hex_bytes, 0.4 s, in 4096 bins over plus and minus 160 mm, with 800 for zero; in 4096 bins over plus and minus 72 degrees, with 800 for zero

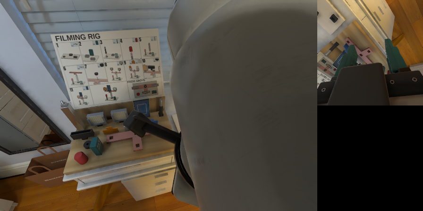R 55 256 94, 3 96 29, -27 29 -92, 57. Base. Head 4 44. Camera 1253, 0 70 72, 100 0 0

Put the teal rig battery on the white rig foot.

5B17E68DC83E7DC6356D0800800800800800
